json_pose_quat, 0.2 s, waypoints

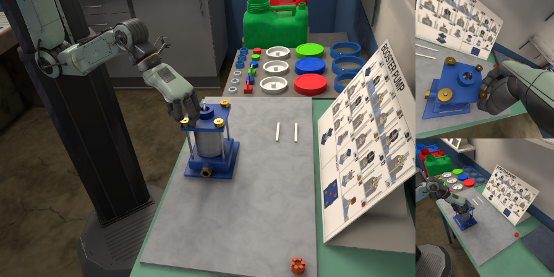R 422 215 1005, 0 0 -100, 95 31 0, 26, tips 19 33 149, 30 79 150, 8 79 150, -13 48 79. Base. Camera 1186 -53 1548, -73 31 -61, 48 87 -13
{"arm": {"position": [0.422, 0.215, 1.005], "rotation": [0.001, -0.587, -0.810, 0.000], "gripper": 0.026, "thumb": [0.019, 0.033, 0.149], "index": [0.030, 0.079, 0.150], "middle": [0.008, 0.079, 0.150], "ring": [-0.013, 0.048, 0.079]}, "base": [0.000, 0.000, 0.000]}

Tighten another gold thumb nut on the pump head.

{"arm": {"rotation": [0.000, -0.597, -0.802, 0.000], "gripper": 0.017, "thumb": [0.020, 0.040, 0.148], "index": [0.030, 0.075, 0.150], "middle": [0.008, 0.075, 0.150], "ring": [-0.013, 0.049, 0.079]}}
